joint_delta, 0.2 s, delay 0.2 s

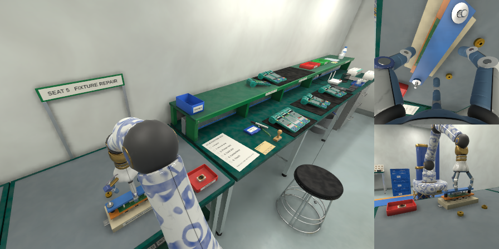R joints -5 26 -2 102 1 52 2, 520 26 105, 1 0 -100, 100 1 1, 94, tips 0 -55 147, 48 28 146, -48 28 147. Torso joints 431. Base. Camera 12 99 723, 68 -49 -54, -58 -81 0

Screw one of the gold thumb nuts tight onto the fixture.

R500496500495500511500498t500501500i499500500m501499500 B500500500
